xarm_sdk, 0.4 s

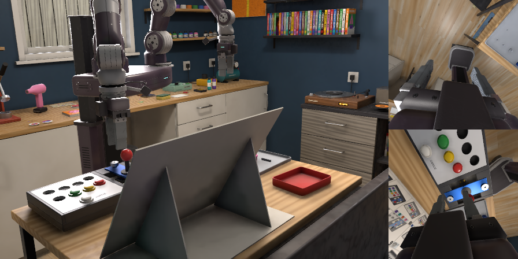R 311 -543 979, 1 -2 -100, -83 56 -2, 45. L 380 190 1087, 0 0 -100, 0 -100 0, 94. Base. Camera 886 -1358 1263, -38 89 -25, 92 39 -3
right.set_servo_cartesian([311.2, -543.2, 979.1, -178.9, -0.7, -123.9])
right.set_gripper_position(405)
left.set_servo_cartesian([379.8, 189.9, 1087.3, -179.8, 0.1, 0.0])
left.set_gripper_position(850)
base.move(0.0, 0.0, 0.0)

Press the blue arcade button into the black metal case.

right.set_servo_cartesian([321.4, -422.5, 968.3, -179.5, -0.2, -123.9])
right.set_gripper_position(433)
left.set_servo_cartesian([379.5, 189.8, 1087.1, -179.9, 0.1, 0.0])
base.move(0.0, 0.1, 0.0)
